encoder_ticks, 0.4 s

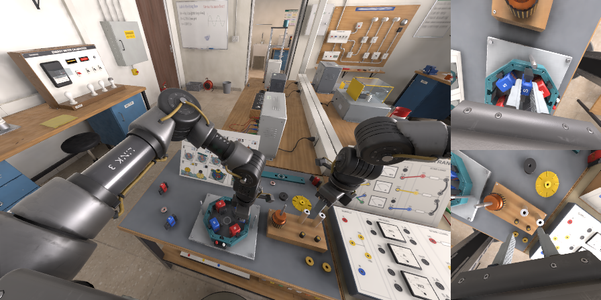R joints 111 37 -116 120 -71 8 -50, 462 -259 213, 0 0 -100, 65 -76 0, 46. L joints 99 -5 -123 102 -55 2 -79, 433 4 98, 0 0 -100, -100 8 0, 18. Torso joints 785. Base. Camera 134 16 690, 75 15 -65, 19 -98 0
3305,2472,733,3412,1243,2133,1476,46,3179,1988,649,3205,1423,2076,1145,18,785,0,0,2048

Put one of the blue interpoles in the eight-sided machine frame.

3305,2473,733,3412,1243,2133,1476,45,3157,1983,636,3189,1430,2062,1135,0,785,0,0,2048
